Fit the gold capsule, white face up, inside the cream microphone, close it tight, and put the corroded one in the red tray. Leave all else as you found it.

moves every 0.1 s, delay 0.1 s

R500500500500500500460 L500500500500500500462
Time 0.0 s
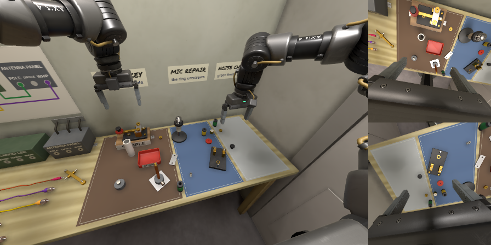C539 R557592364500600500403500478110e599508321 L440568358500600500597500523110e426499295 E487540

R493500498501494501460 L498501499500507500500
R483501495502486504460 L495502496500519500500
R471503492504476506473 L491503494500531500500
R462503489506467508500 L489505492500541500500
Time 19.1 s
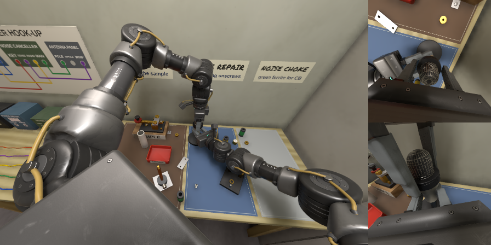C544 R516633376456526586589500545033e585586274 L518624372500600500516500599063e463528365 E539544

L500500500500557500500e499503501
L500500500500557500500
L500501500500556500500
L500500500500554500500
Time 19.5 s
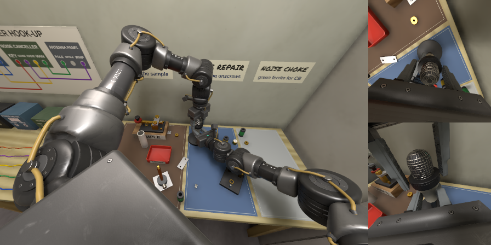C544 R516633376456526586589500545033e585586274 L518624372500600500582500557063e462528365 E539544

L501499499500551500500e508484494
L500499500500536500500e510480492
L500499500500517500500
hold
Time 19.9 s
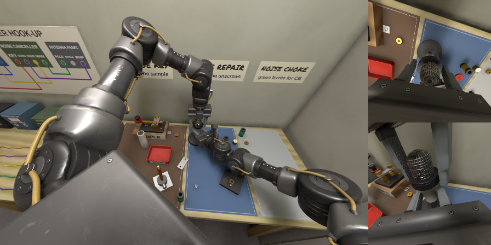C544 R516633376456526586589500545033e585586274 L518624372500600500600500492063e465523363 E539544

L500500500500500500460
L500500500500499500460
L500500499500499500460
L500500499500500500490
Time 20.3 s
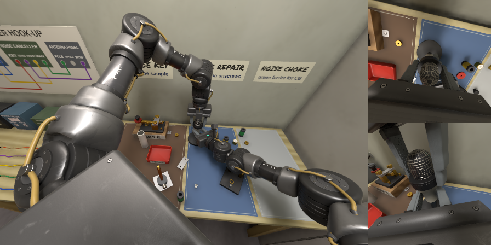C544 R516633376456526586589500545033e585586274 L518624372500600500599500489054e465522363 E539544

L500500499500500500490
L500500499500484500490e497507503
L500500499500462500500
L500500499500447500500
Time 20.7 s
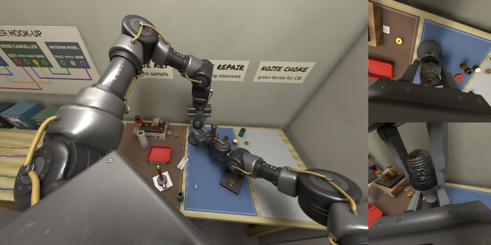C544 R516633376456526586589500545033e585586274 L518624372500600500600500504054e465523363 E539544

L500500499500442500500
L500500499500442500500
L500500500499443500500
L500500500500444500500
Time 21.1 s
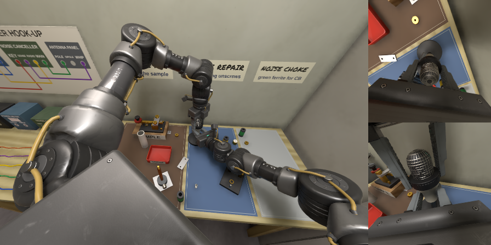C544 R516633376456526586589500545033e585586274 L518624372500600500567500574054e463527365 E539544

L501500500500443500500
L501500500500443500500e499504501
L501500500500442500500
L501500500500443500500
